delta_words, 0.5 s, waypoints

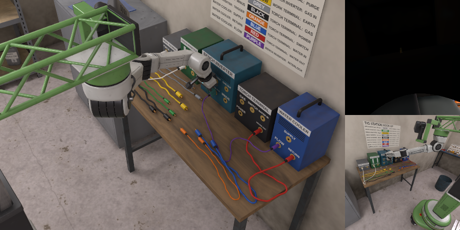R 169 1201 1436, 30 93 20, 56 0 -83, 13. Base. Camera 2085, -1 68 73, 100 2 0

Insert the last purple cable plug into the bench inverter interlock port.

R left 1 up 1 open 15 B500500500
